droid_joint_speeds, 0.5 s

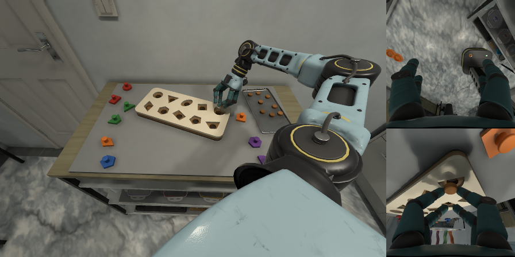R joints 81 91 -91 80 -58 82 -6, 399 -491 89, 8 49 -87, -98 18 1, 19, tips 18 -17 131, 19 18 131, -19 12 129, -19 -13 129. L joints 148 86 -127 109 -80 109 -67, 382 421 247, 0 0 -100, 0 -100 0, 112, tips 19 66 131, 19 -66 131, -19 -66 131, -19 66 131. Torso joints 672. Base. Head -43 51. Camera 108 -53 546, 46 -43 -78, -68 -73 0

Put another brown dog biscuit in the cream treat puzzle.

[0.10, -0.59, -0.05, -0.20, -0.25, -0.49, 1.12, 0.96, 0.000, 0.000, 0.000, 0.000, 0.000, 0.000, 0.000, 0.000, 0.000, 0.000, 0.000, 0.000, 0.00, 0.00, 0.00, 0.00, 0.00, 0.00, 0.00, 0.00, 0.000, 0.000, 0.000, 0.000, 0.000, 0.000, 0.000, 0.000, 0.000, 0.000, 0.000, 0.000, 0.000, 0.000, 0.000, 0.000, 0.00, 0.00]
